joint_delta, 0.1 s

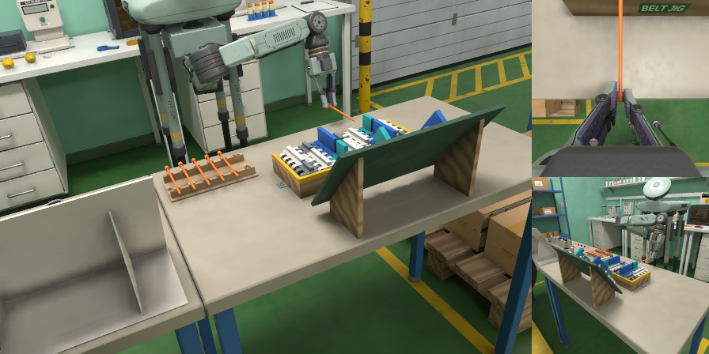R joints 17 112 -75 113 -84 98 -82, 606 290 923, 34 -1 -94, 0 -100 1, 11. Torso joints 551. Base. Camera 1792 -378 1462, -81 29 -51, 39 91 -10

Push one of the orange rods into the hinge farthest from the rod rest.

R450490463469473485510490 B500500500
